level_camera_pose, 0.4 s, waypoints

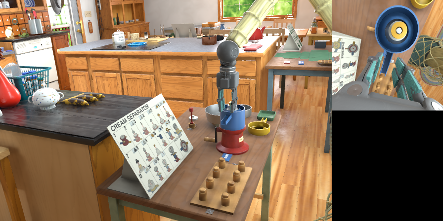R 229 435 1214, 0 100 0, 89 0 -45, 36. Base. Camera 668, -2 34 94, 100 7 0
R557609553500600500589500455036 B500500500

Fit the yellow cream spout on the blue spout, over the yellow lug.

R567596568500600500590500457036
